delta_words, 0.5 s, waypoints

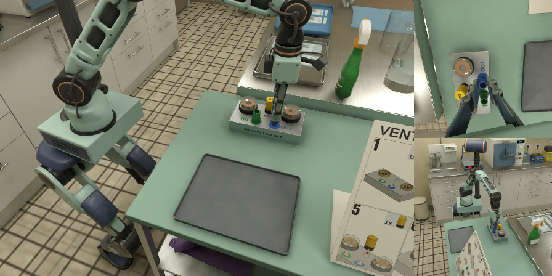R 184 498 626, 0 100 0, -15 0 -99, 20. Base. Camera 1452, -2 69 72, 100 3 0

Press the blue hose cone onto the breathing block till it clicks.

R down 14 close 20 B500500500
